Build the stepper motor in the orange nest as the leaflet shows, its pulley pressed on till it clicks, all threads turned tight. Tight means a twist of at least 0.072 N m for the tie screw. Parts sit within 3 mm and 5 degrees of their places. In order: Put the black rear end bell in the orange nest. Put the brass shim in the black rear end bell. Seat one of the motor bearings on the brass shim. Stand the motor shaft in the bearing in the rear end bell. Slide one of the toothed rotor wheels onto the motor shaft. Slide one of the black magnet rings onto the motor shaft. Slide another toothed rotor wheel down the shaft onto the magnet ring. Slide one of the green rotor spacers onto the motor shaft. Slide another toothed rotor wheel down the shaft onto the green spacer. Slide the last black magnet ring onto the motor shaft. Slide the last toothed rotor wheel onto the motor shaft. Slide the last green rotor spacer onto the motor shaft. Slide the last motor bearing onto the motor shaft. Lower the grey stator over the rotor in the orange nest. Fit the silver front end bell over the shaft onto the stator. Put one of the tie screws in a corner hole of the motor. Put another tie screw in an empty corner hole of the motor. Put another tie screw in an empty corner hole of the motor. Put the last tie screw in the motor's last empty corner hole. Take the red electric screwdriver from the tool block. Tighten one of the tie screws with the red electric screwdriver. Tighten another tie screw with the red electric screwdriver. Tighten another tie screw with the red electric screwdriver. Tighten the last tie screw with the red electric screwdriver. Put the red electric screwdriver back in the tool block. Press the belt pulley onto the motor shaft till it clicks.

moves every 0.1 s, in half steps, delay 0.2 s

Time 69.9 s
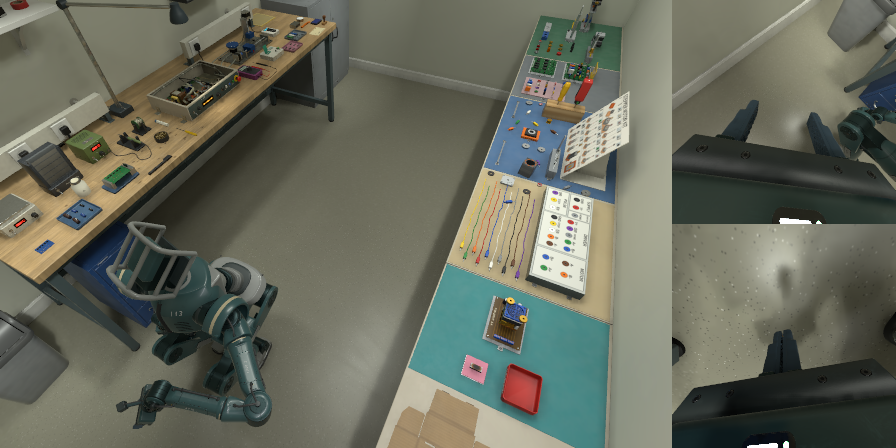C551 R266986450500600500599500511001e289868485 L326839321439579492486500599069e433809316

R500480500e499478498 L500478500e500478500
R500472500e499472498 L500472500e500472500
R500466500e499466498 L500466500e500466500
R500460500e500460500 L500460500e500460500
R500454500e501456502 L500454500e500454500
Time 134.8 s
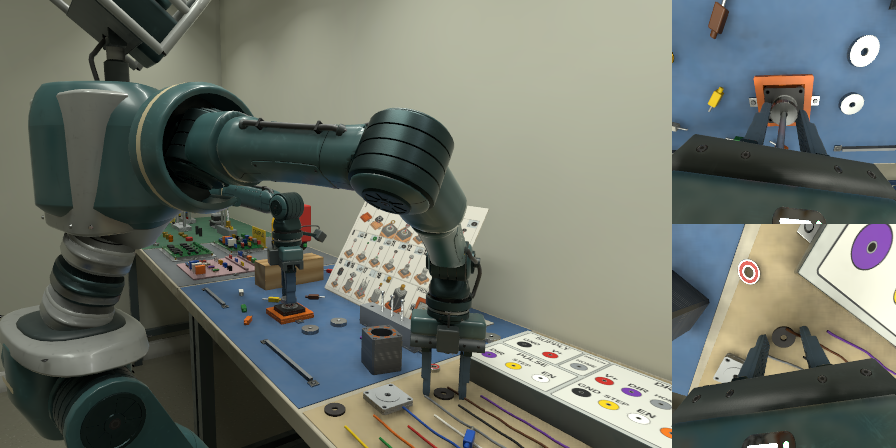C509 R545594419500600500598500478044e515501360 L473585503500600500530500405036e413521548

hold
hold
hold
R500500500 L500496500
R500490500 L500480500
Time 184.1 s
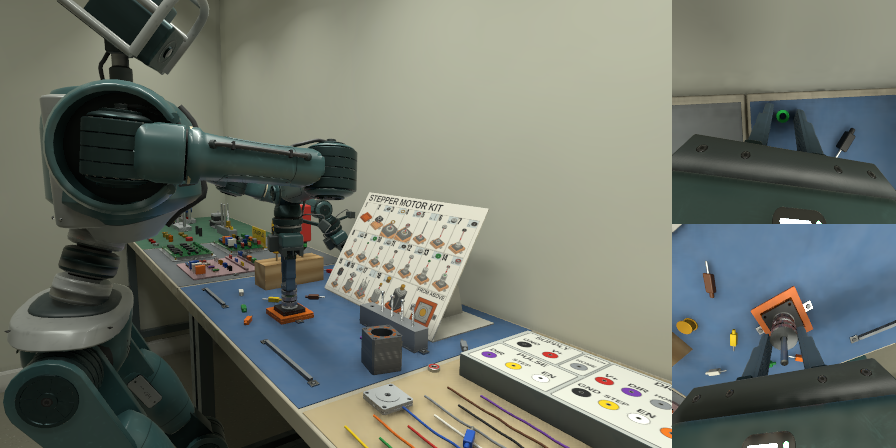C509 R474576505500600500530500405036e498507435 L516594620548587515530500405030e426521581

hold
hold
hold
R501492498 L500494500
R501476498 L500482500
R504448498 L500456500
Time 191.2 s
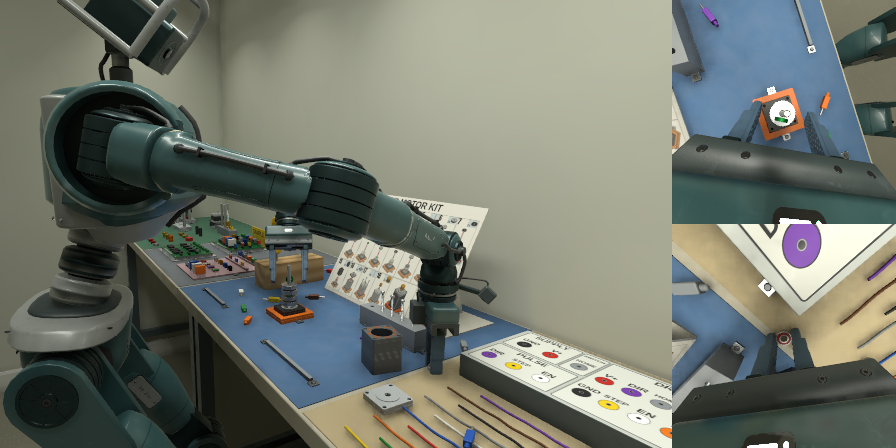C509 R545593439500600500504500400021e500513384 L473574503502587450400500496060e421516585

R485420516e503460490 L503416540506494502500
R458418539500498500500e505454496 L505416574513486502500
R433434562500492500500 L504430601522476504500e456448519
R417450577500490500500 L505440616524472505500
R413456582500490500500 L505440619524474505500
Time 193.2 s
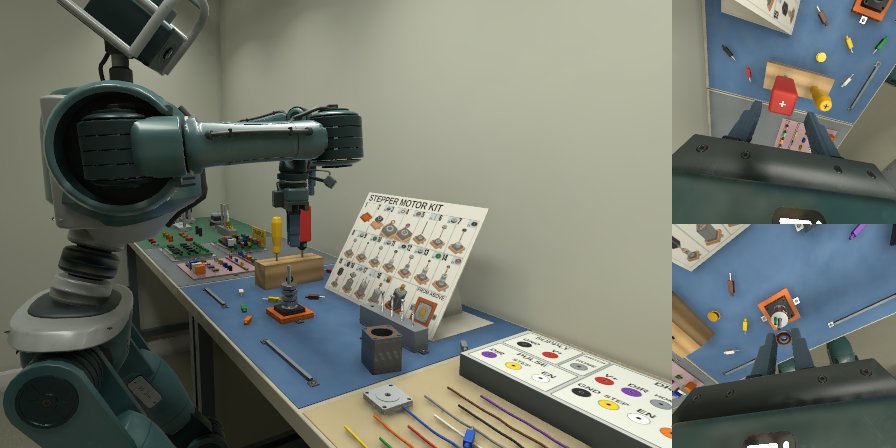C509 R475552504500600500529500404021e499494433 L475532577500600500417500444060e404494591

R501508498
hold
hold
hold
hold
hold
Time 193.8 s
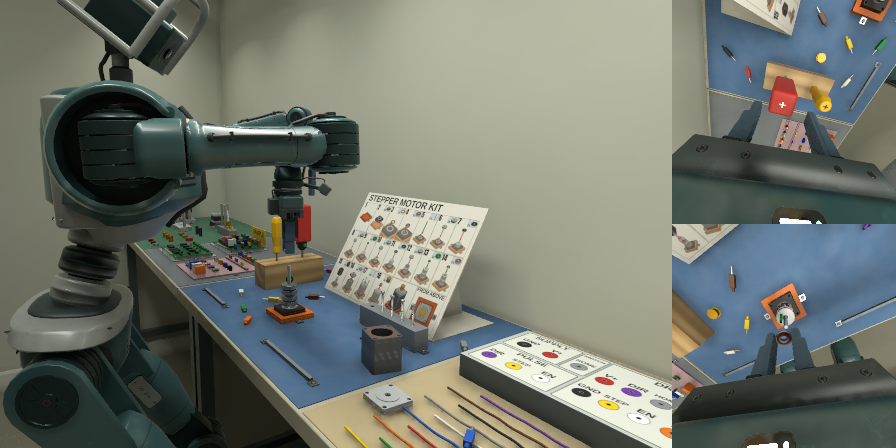C509 R474556506500600500529500404021e499497435 L476532577500600500417500443060e404494591

R505500486e505492486 L500484500500500500470
R511500468 L501466496
R524500438 L500452473494504498500
R533500413 L501456446488510493500
R540500395 L500490417478518489500
R540500387 L499534399471524486500
R539500389e508492380 L499564389466526485500
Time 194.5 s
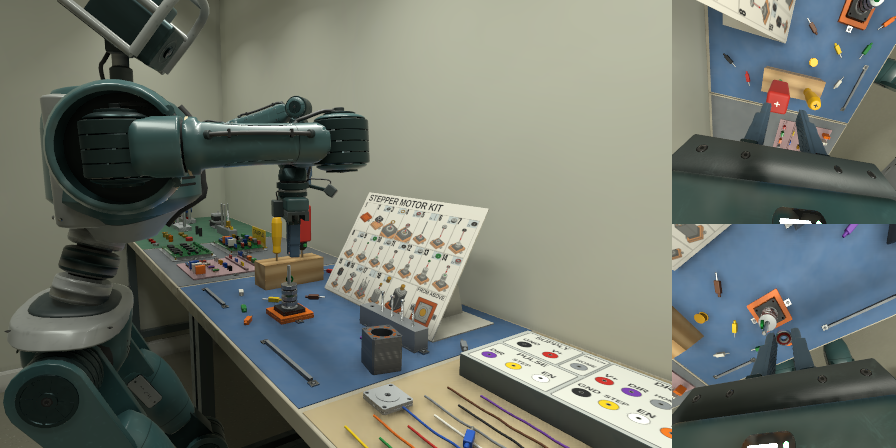C509 R478556494500600500529500404021e503496423 L476524572502600496416500446032e405492591

R535500401 L500570387468526483500
R528500426 L498572383466524485500
R518502453 L495572384467524487500
R508500479 L495570384464526491500
L497570385464526491500
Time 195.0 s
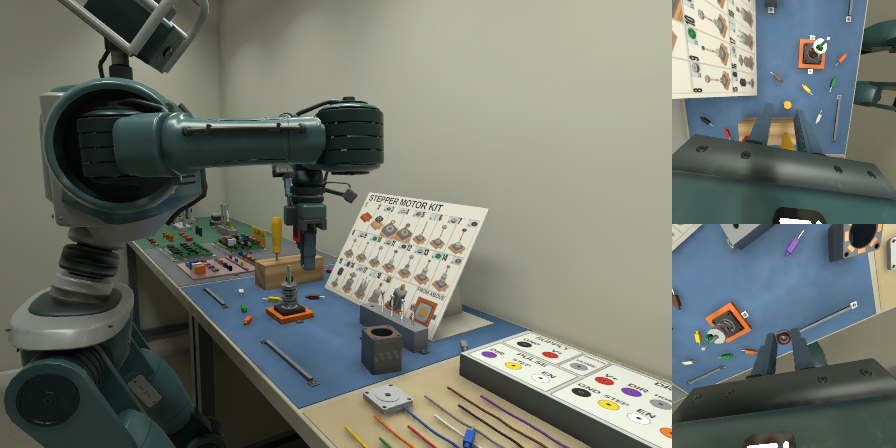C509 R487556468500600501529501404021e504495395 L475537544511594468406500466030e401498592

L495570384465526493500e532538494
R500500500 L493570390468524493500e537540491
L495572414472518494500e530542490
L496572439481512496500
L499558469490506497500
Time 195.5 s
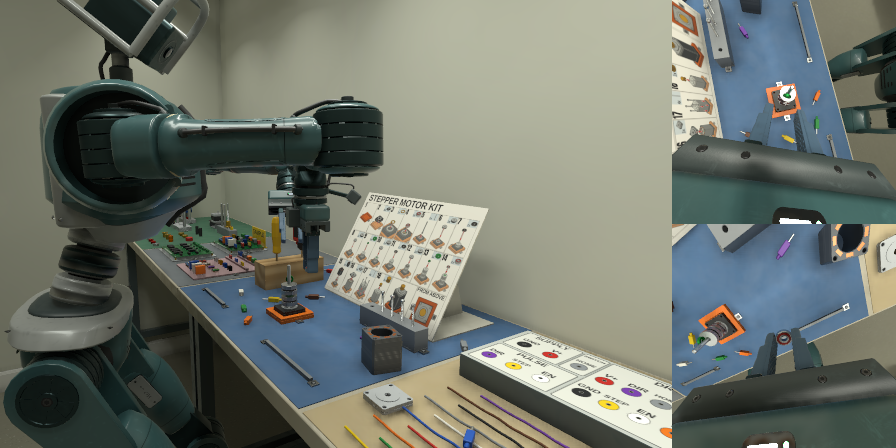C509 R489556466500600500529500404021e504495392 L474555514507579440401499488030e408507590

L498540489
L500522500
hold
hold
hold
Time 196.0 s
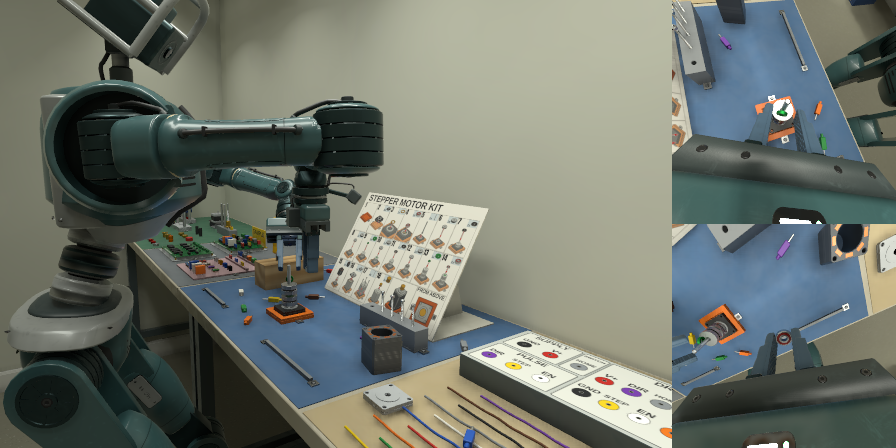C509 R489556466500600500529500404021e504495392 L473567506504573432400500494030e411514588

hold
L500514493500502500497
L501526488
L500530490
L501522496
L500512497
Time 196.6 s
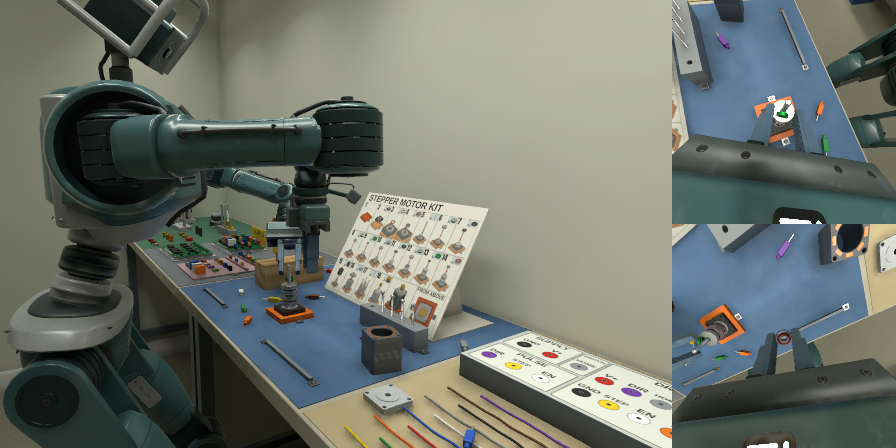C509 R489556466500600500529500404021e504495392 L473570505504573432400500495027e413516588

L500504500
hold
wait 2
L500500500500502500486
hold
L500500500500500500500
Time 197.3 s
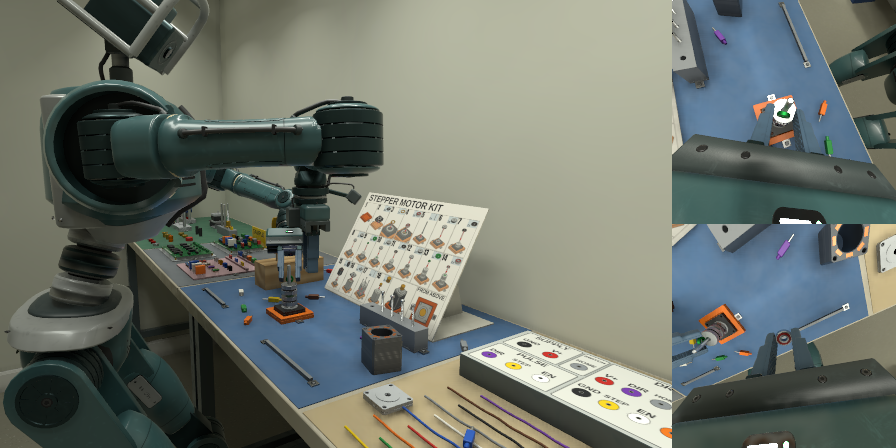C509 R489556466500600500529500404021e504495392 L473573504504573432400500494027e413517587

hold
hold
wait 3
L500488500
L500472503
L500448503
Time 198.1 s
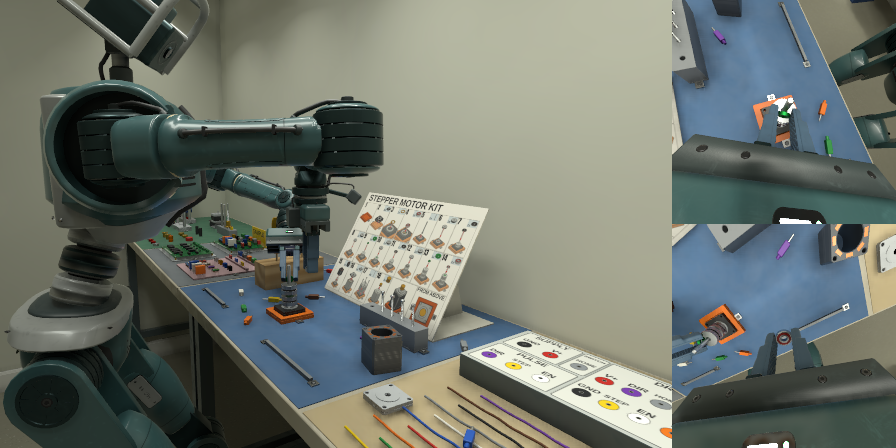C509 R489556466500600500529500404021e504495392 L473573504504573432400500495017e413517587

L500432503502494501500
L500442503510472503500e484464511
L500466503518446506500e478462513
L500482500521432508500
L500488500520428510500
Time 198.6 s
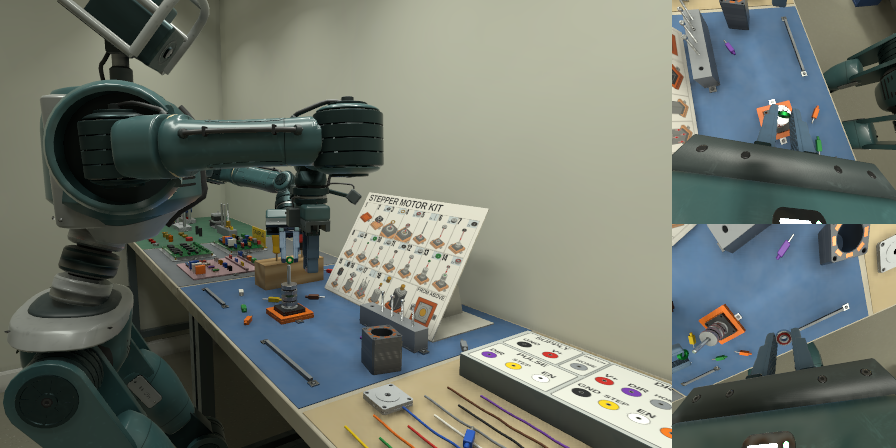C509 R489556466500600500529500404021e504495392 L473561505508575435401500487017e411512589

L500492500524426515500
L501496498524426521500
L504500498524426528500
L502502497522426534500e605490457
L501502498521428541500
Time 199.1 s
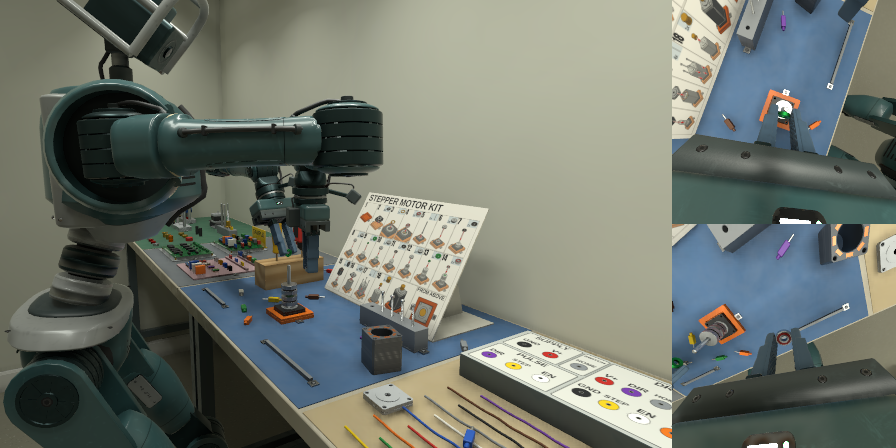C509 R488556466500600500529500404021e504495392 L473558505531589466428499431017e417507588

L498502499518432546500
L498502499514434551500
L498500499509436554500
L498502496503442560500
L496502495496448562500e529508474
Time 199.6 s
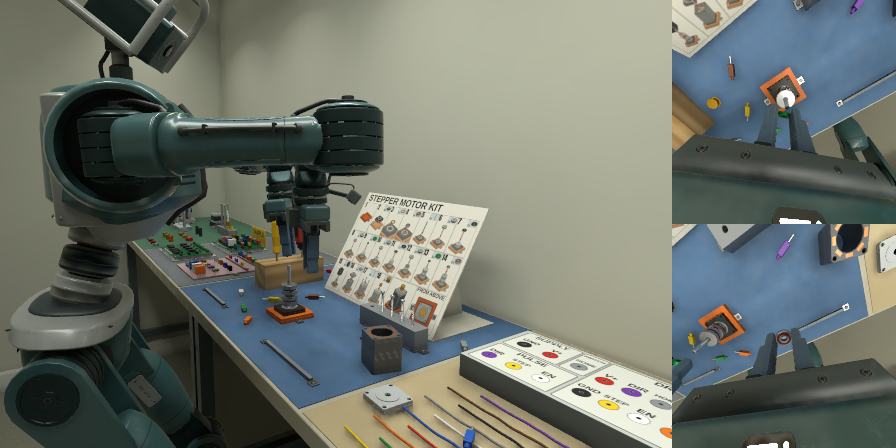C509 R489556466500600500529500404021e504495392 L473558505511599496477499403017e441505576

L495502496488452566500
L498500496482454567500
L498502496479460564500
L500504497478466556500
L500510497483478540500
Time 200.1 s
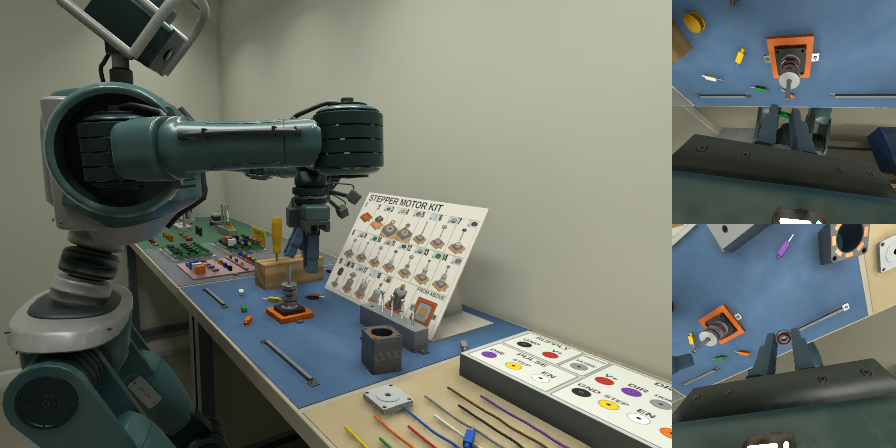C509 R489556466500600500529500404021e504496392 L473559504459590488526499403017e448509569

L498520499492490517500
L498518499
L499510502
hold
hold
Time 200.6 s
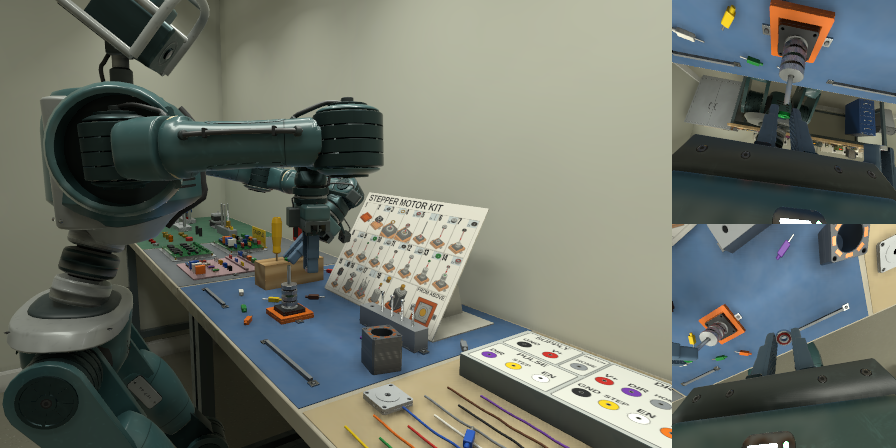C509 R489556466500600500529500404021e504496392 L473561504435568466546500411017e448517567

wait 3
L503506500
L504512498
L502514497
L501510498
L500510500
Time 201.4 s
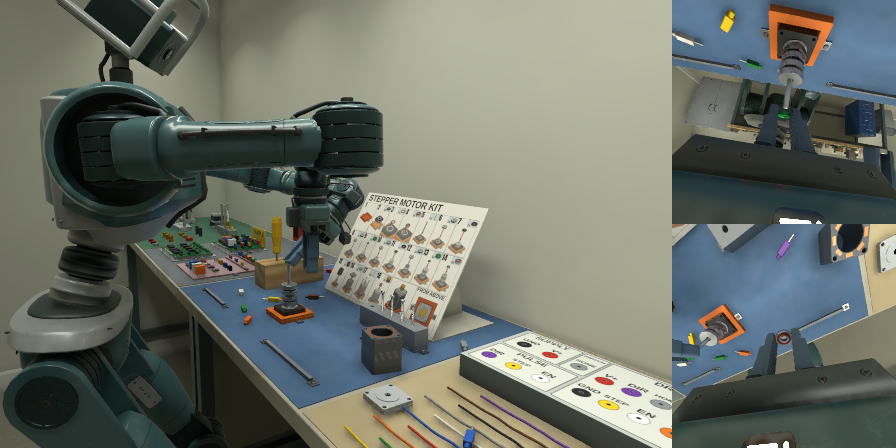C509 R489556466500600500529500404021e504496392 L473563504435568466546500411017e448517567

L500510500
hold
hold
hold
hold
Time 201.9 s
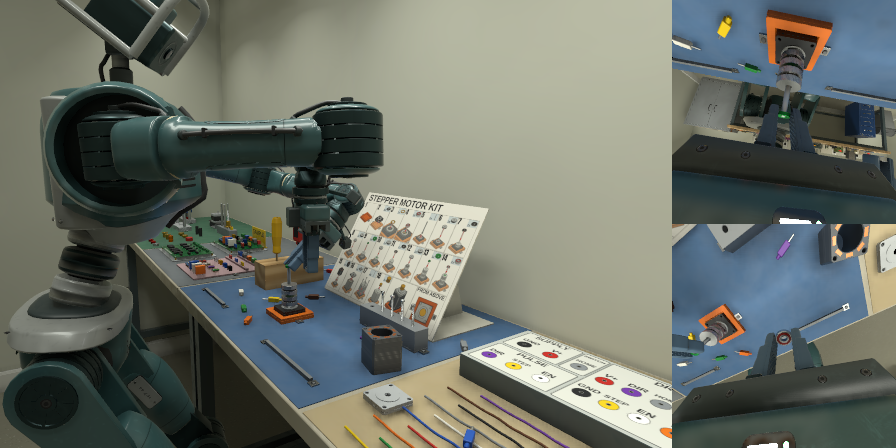C509 R489556466500600500529500404021e504496392 L473565503435568466546500411017e448518566

hold
L500510500
L500522500
L500532500
L500532500
L500526500
L500518500
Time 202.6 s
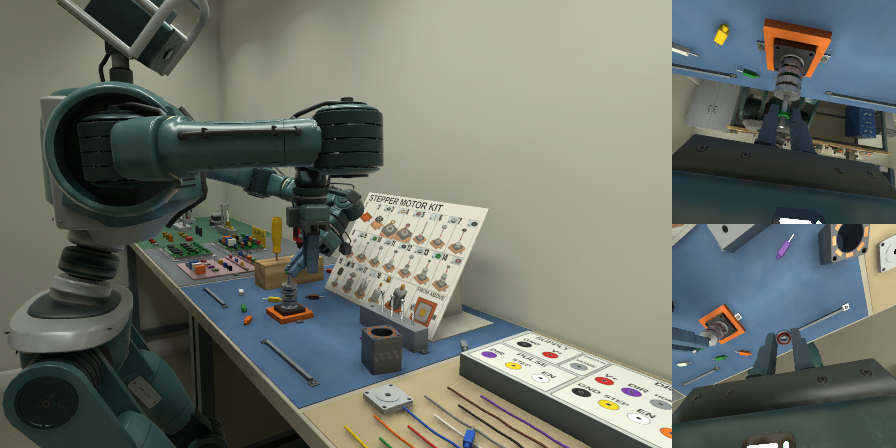C509 R489556466500600500529500404021e504496392 L473570503435568466546500411017e448520565

hold
L500504500
hold
hold
R495496514
R489490532
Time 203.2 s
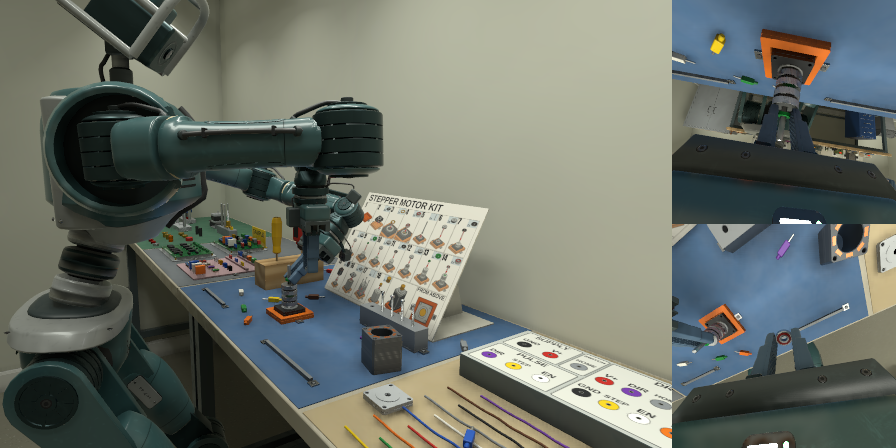C509 R489556466500600500529500404021e504496392 L473573503435568466546500411017e448522565

R479482557e505482566
R471474581
R464468601
R461466608
R458468611
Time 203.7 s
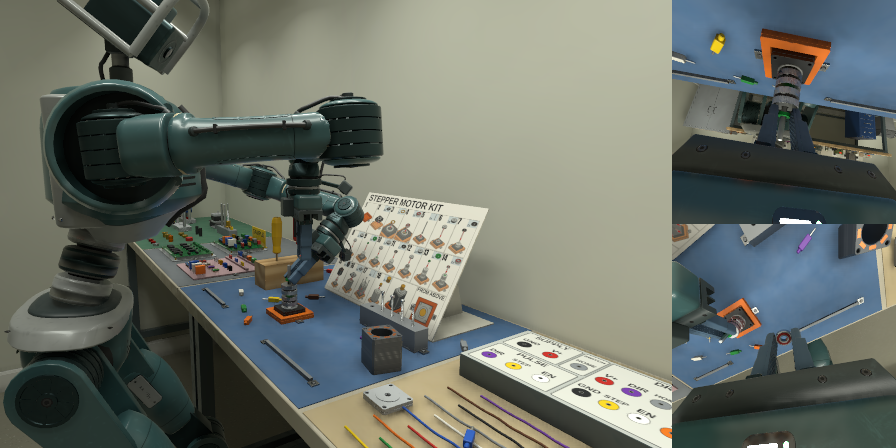C509 R484551479500600500529500404021e504493404 L473573503435568466546500411017e448522565

R460476605
R469512581
R483548550e483520552
R493556520 L500500500
R498540506
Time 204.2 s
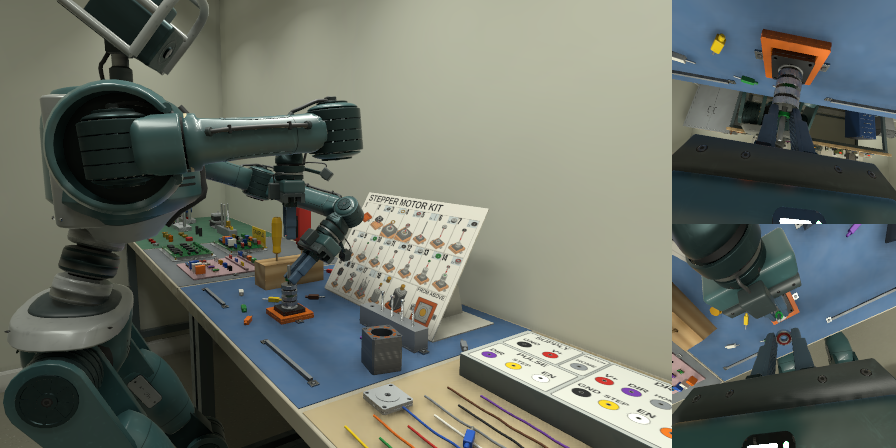C509 R474549504500600499529499404021e499491432 L473573503435568466546500411017e448522565

R497526498
hold
R496522495498498506500
hold
hold
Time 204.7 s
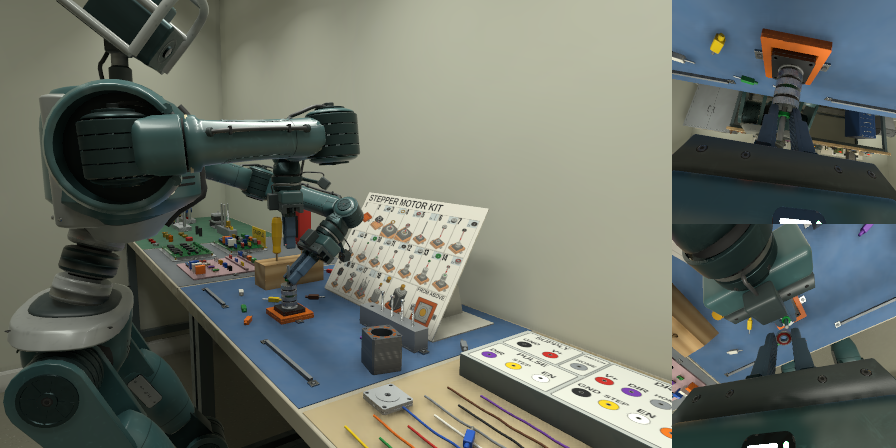C509 R474553506503600501529500404021e499493435 L473573503435568466546499411017e448522565

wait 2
R494504495
R495486494
R494478481
R498476463
R498486436
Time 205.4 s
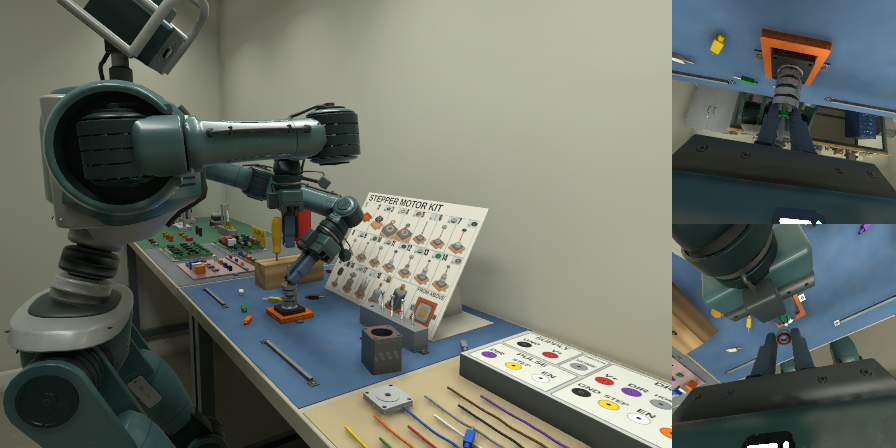C509 R473552506500600500530500405021e499493434 L473573503436569466546499411017e448522565

R500494417
R502500414e518492423
R504500428
R503500457
hold
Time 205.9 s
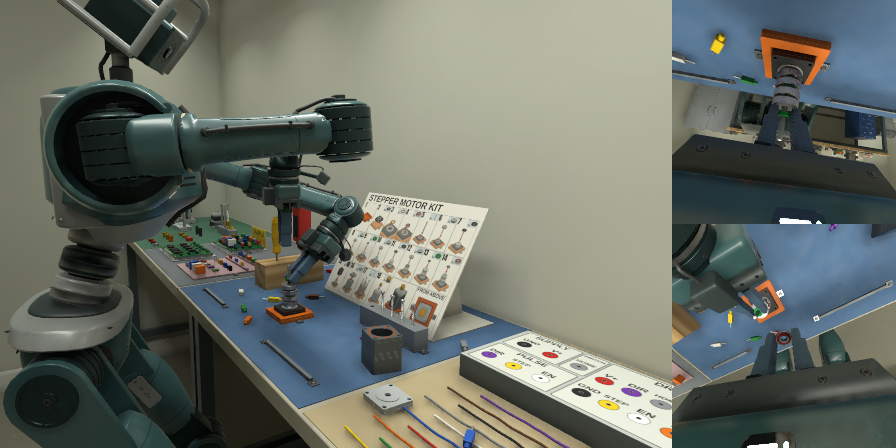C509 R473548490500600501530501405021e503491420 L473573503435568466546500411017e448522565

hold
hold
L500500500502500501513
hold
L500500500500500500500
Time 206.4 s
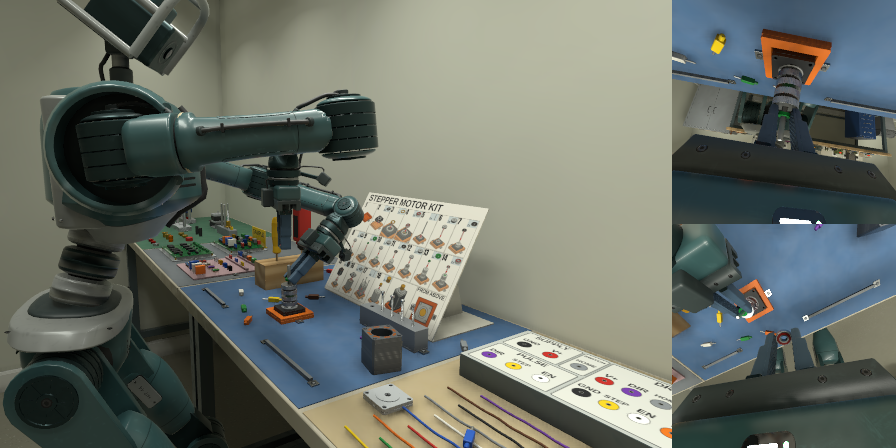C509 R474548484500600500530500405021e504491415 L473573503435568466546500411017e448522565

hold
L502500501
L511490506
L522478511
L532466524501506496500
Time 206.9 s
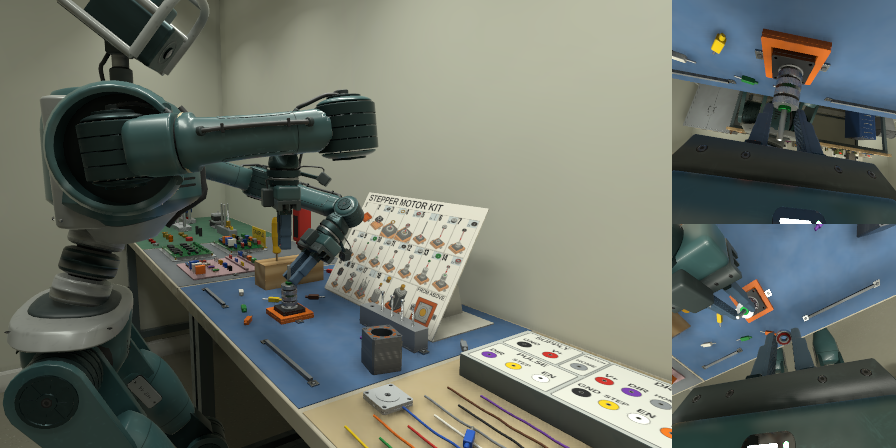C509 R474548484500600500530500405021e504491415 L473573503435568466546500411030e448522565

L533460540503514490500
L528454569506530475500e501438518
L523452595510546460500e489414534
L520448613512558451500e473398545
L522446617510562450500e457416550
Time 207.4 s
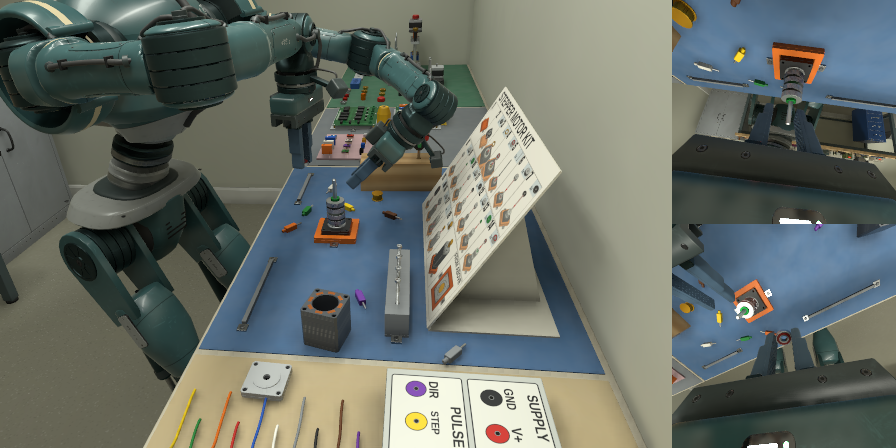C528 R483582459500600500461500408021e461524387 L506598476436574520468498405030e517547536

L592444571470562460500e486442585
L590442567464560464500e477464595
L585444564462558468500e467472602
L579448558464556472500
L560458543471544480500
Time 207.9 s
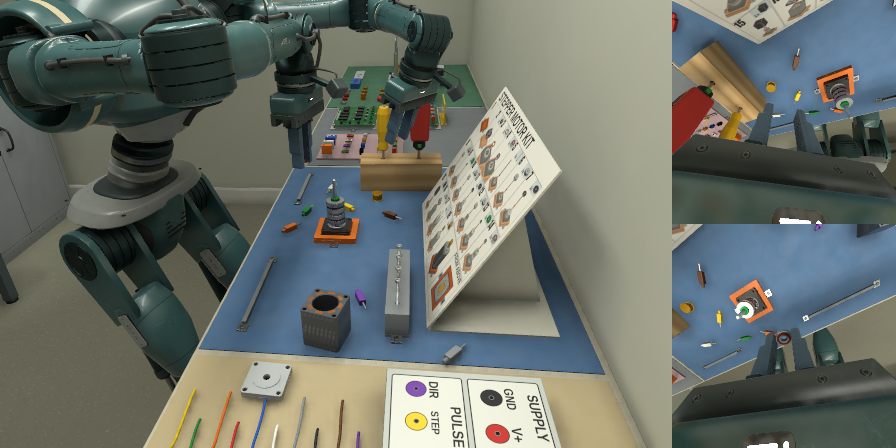C528 R483582459500600500461500408021e461523387 L529584494481596519424497435030e515529555

L538474528481528487500
L519488513492514492500
hold
hold
hold
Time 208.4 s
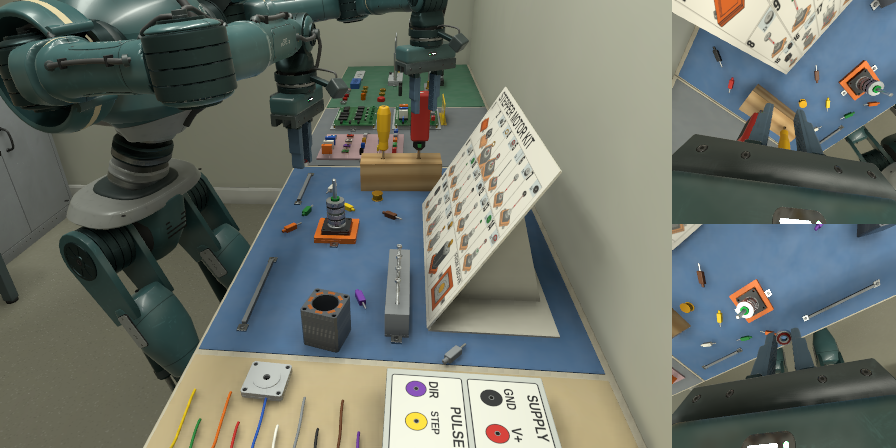C528 R482582459500600500461500408021e461524387 L542575504500600500407500464030e509527571

hold
R509500510 L499494510500504502540
R521500525 L501484524500512500500
R541500550 L502466546500526500500
R556504567 L503454566500536500500
R556518567 L504444582500544500500
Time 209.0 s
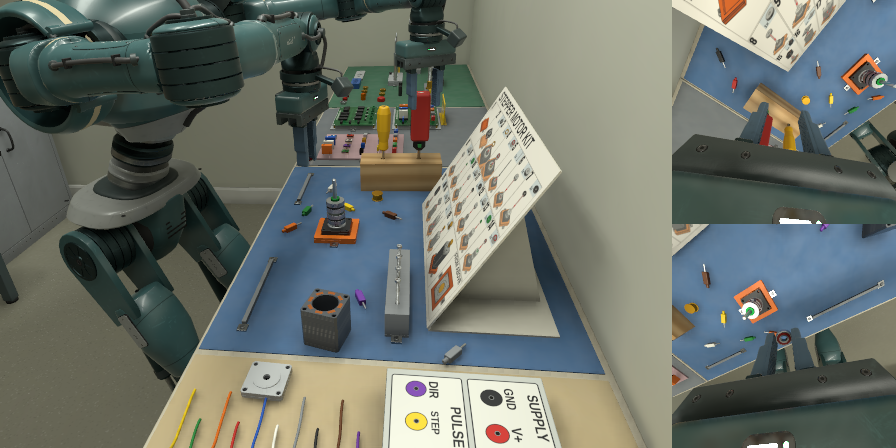C528 R484582461500600500461500408021e462524389 L543573506500600500405500468043e508526573

R545530554 L505444586500546500500
R528534531 L504468572502540500500
R511528511 L503500552502528500500
R502518500500500500500 L501520528502516500500
L501522510
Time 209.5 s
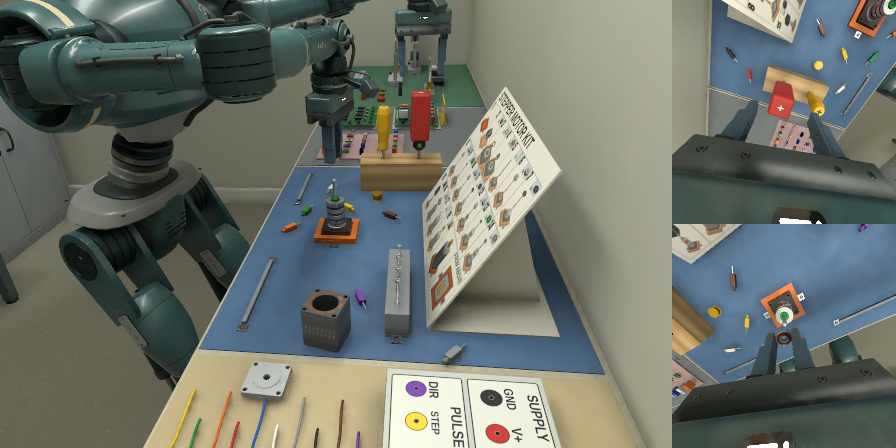C528 R496587475500600500461500408021e470527405 L544561527500600500400500506070e500525584

L500516500
hold
hold
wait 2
R498512500
R498524498
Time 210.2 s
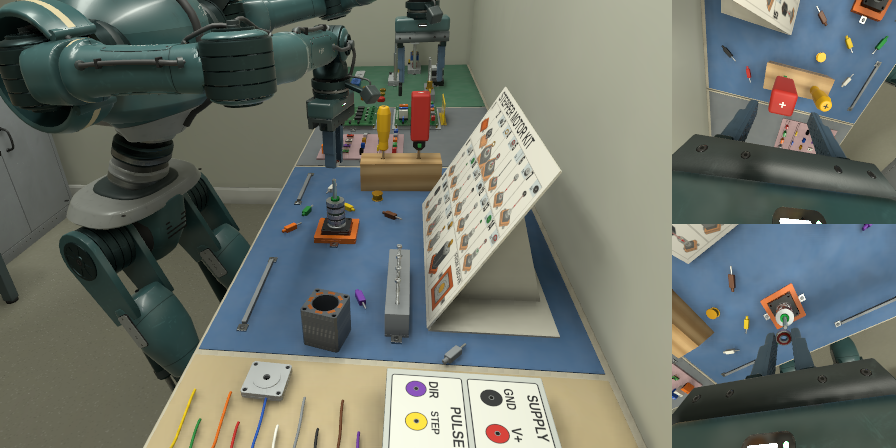C528 R496589475500600500461500408021e470529405 L544565529500600500401500510070e498526586

R498532498
R498532498
R498528498e502506500
R498520500
R500516500
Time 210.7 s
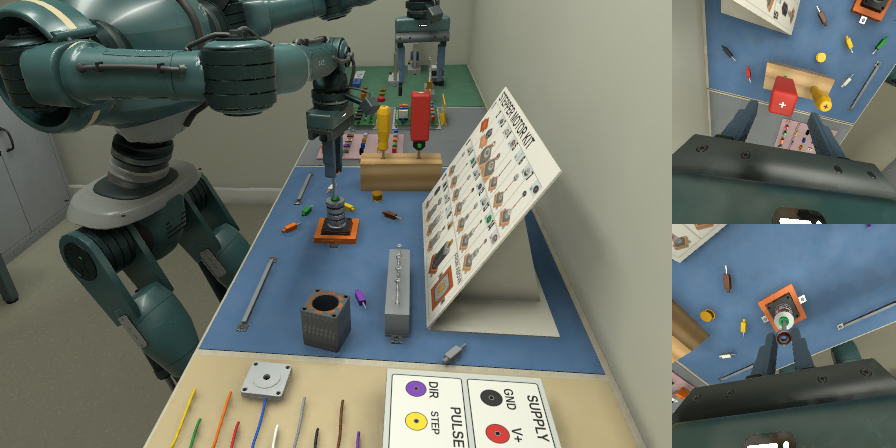C528 R496594475500600500461500408021e470532405 L544565529500600500401500510070e498526586

R500516500
R500510500
hold
hold
R500500500500500500510
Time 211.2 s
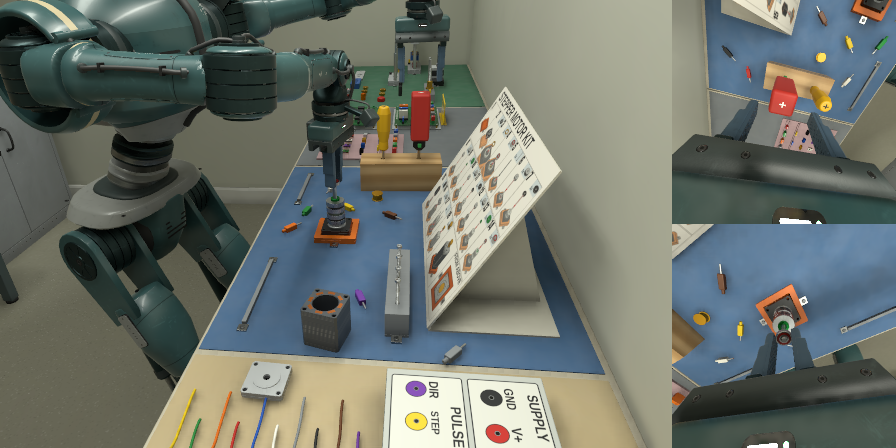C528 R496599475500600500461500408021e470533405 L544565529500600500401500510070e498526586

R500500500500500500509
hold
hold
R500498500
R500490500
R500480500
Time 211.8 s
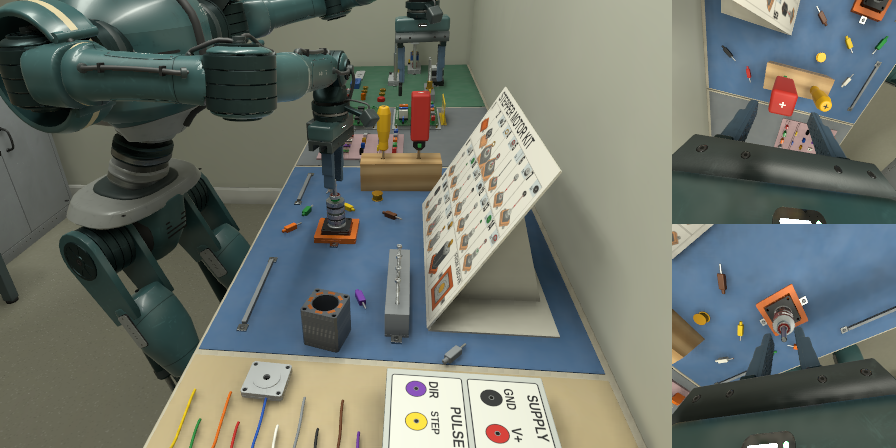C528 R496599475500600500461500408030e470533405 L544565529500600500401500510070e498526586

R500484500
R500494500
hold
hold
R500500500500500500482
hold
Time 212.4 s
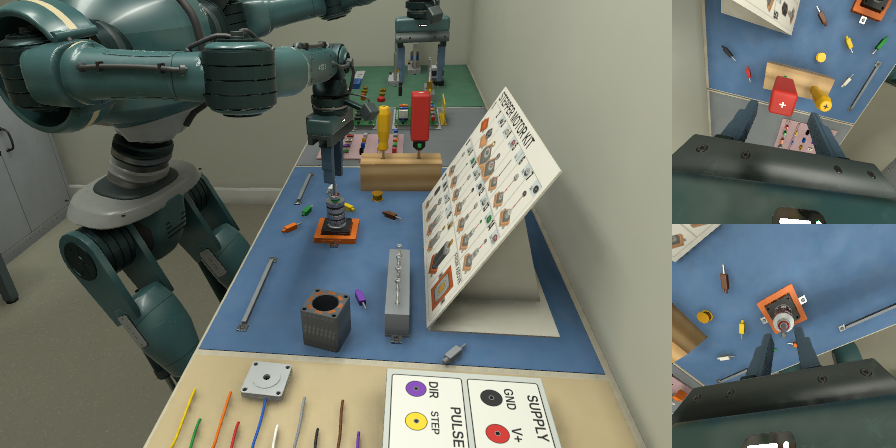C528 R496596475500600500461500408030e470532405 L544565529500600500401500510070e498526586

hold
hold
R500504500
R500512500
R500520500
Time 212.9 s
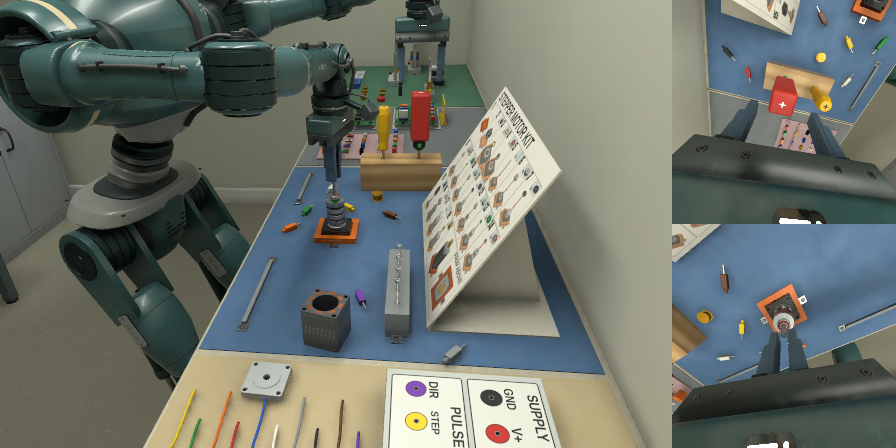C528 R496596475500600500461500408012e470532405 L544565529500600500401500510070e498526586

R500524500
R500524500
R500524500
R498524500
R500524500
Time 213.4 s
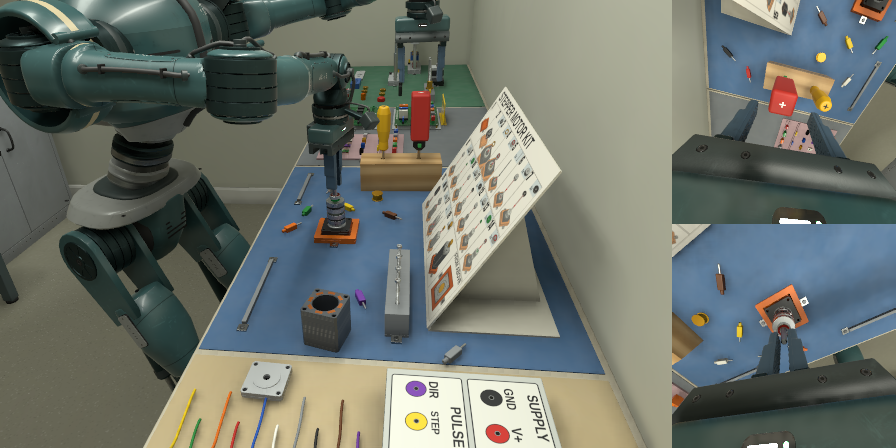C528 R496601475500600500461500408012e470534405 L544565529500600500401500510070e498526586

R500522500
R500522500
R498526498
R498526498
hold
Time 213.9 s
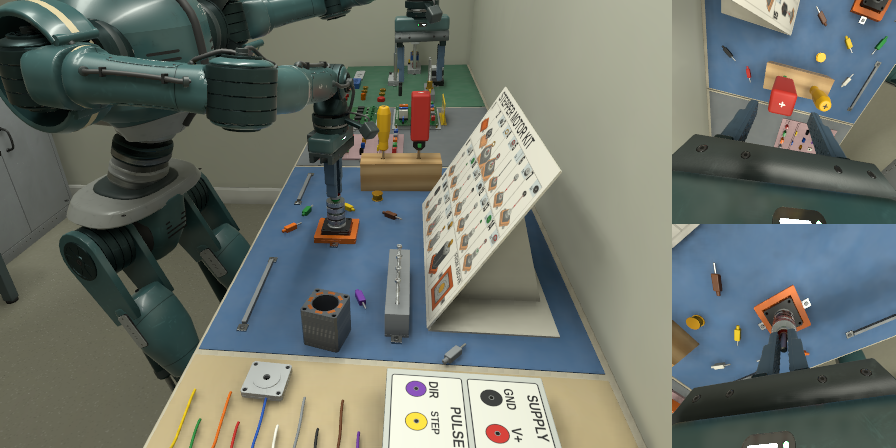C528 R496605475500600500461500408012e470537405 L544565529500600500401500510070e498526586

hold
hold
R498508498500500502540
R498488496500500502540
R500450492500500502540e497468490 Le500502500
R499416482500500500540e495448478 Le500502500
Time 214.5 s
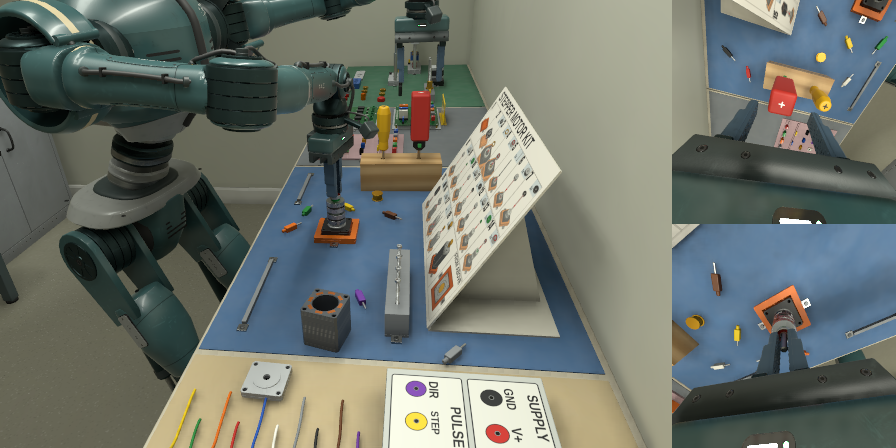C528 R496604475500600500461500408012e470537405 L544565529500600500401500510070e498526586

R497426442498500496540 Le498490500
R495462398498500494540
R493490370498500494535
R493504366498500492500e434488393
R491512368496500492500
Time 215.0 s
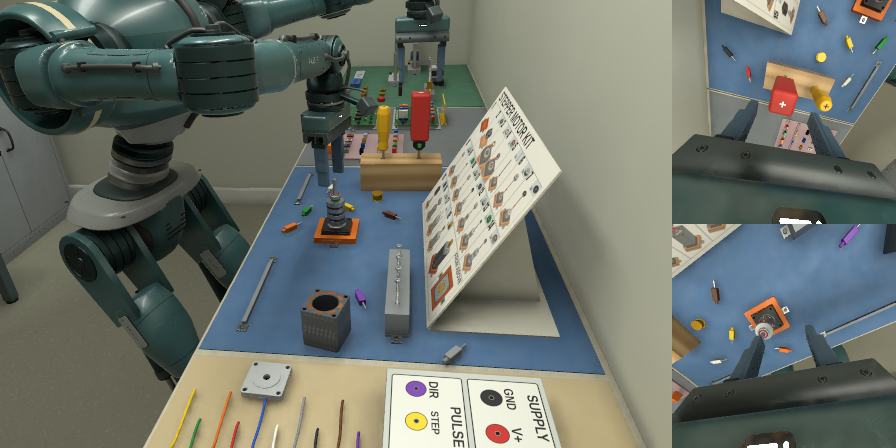C528 R495591460503600499461500408062e466529395 L544565529500600500401500510070e498525586

R491512368496500492500
R491512366496500494500
R491512366496500494500
R491512368496500494500e406502433
R491514372498500492500e409502445 Le502506498
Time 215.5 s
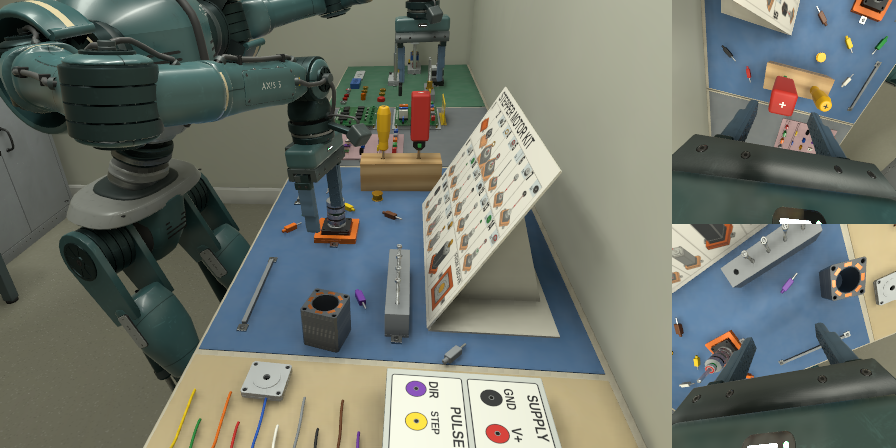C528 R493593425510599496461500408084e446528369 L544565529500600500401500510070e498525586

R494526388498500494500
R495540412498500496500
R497542450
R497534480498500498500
R500520498
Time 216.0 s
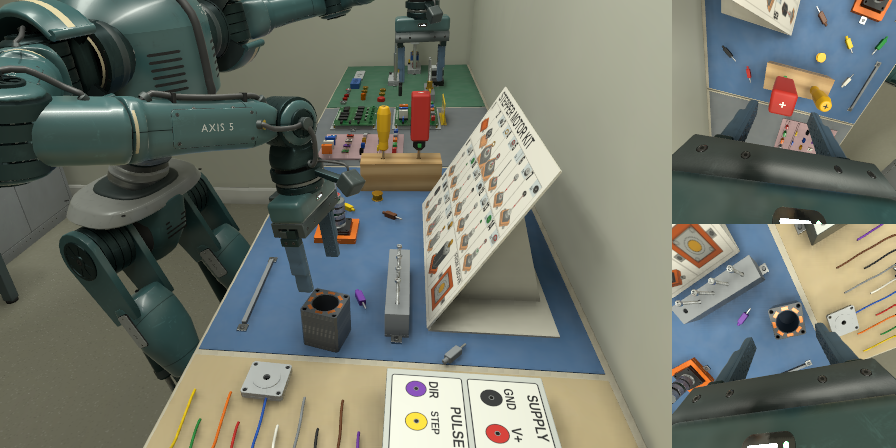C528 R492599398515599494462500408084e425530356 L544565529500600500401500510070e498526586

hold
hold
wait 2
R504518500500500500488
R508538502
R508556502
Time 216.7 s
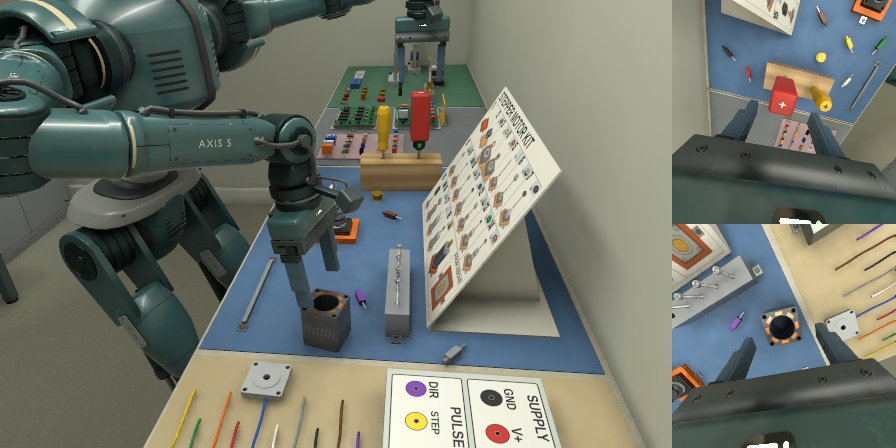C528 R491603396516598493462500408084e424532356 L544565529500600500401500510070e498526586

R506560502e514522507
R502550500500502500500
R500532500
R500516500
hold
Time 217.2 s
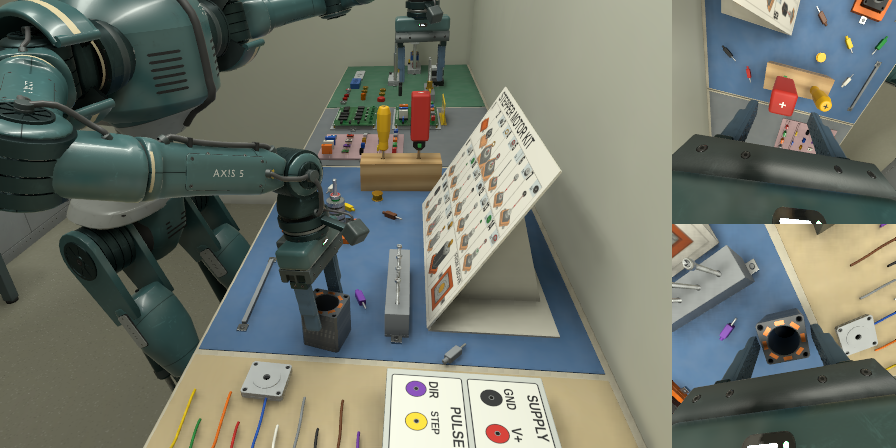C528 R493616396515599493461500408072e427538357 L544565529500600500401500510070e498526586

hold
hold
R500498500500500500460
R500500500500500500460
R500500500500500500460
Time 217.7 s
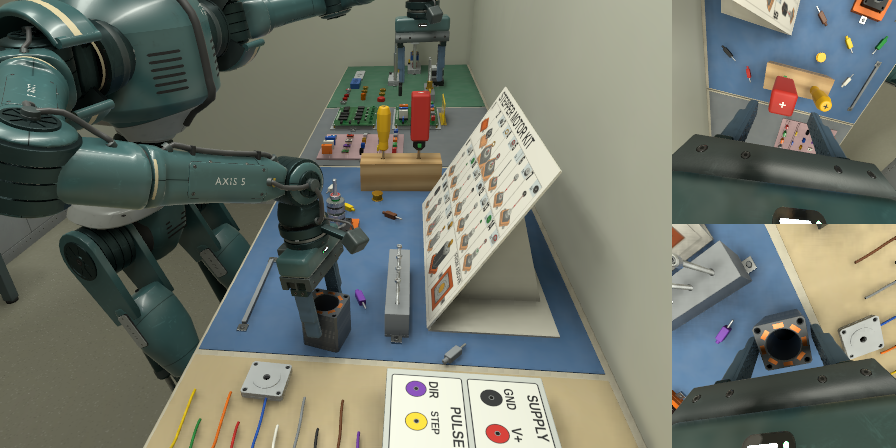C528 R493618396516599493461500408072e427539358 L544565529500600500401500510070e498526586

R500500500500500500460
R500500500500500500490
R500500500500500500490
R500492500498500500490
R500480500
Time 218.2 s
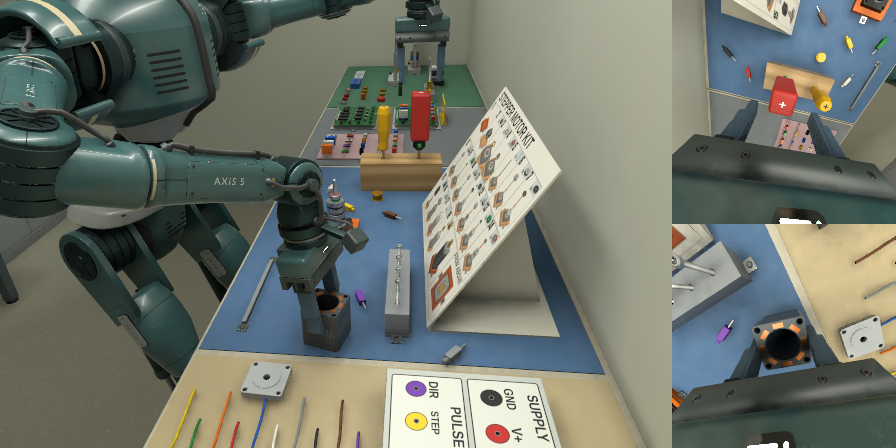C528 R493618396516599494461500408057e427539357 L544565529500600500401500510070e498526586

R502450508
R505412520
R507396550500496498500e518456505
R507412588500490498500e545460522
R508432618500486500500e570468538
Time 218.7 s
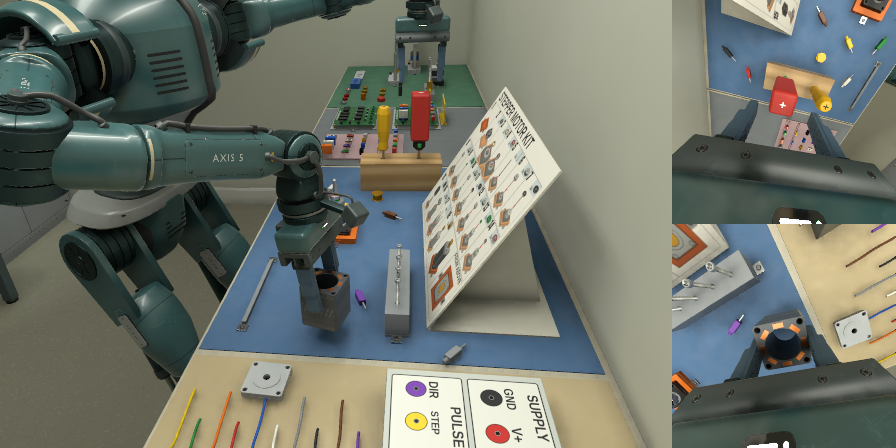C528 R493609398515599493461499408057e427535357 L544565529500600500401500510070e498526586

R509444626500488500500e579474548
R507448628500488500500e581474558
R507446628500488498500e580472566
R507448628500486498500e578474576
R509448628502488498500e575476586
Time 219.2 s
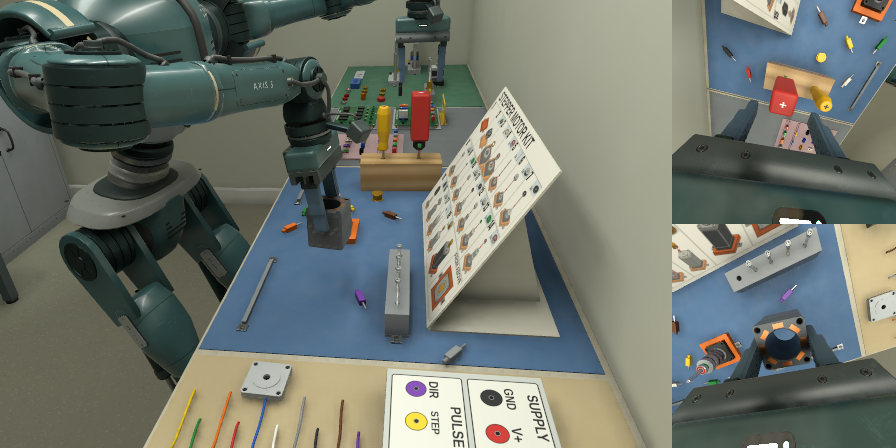C528 R495592425516599494470499405057e444527367 L544565529500600500401500510070e498526586

R509450628502488500500e569476592
R509448628500488500500e561470597
R506460618500488498500e551478597
R506480606500490498500e541490590
R504504574502492500500e527506565
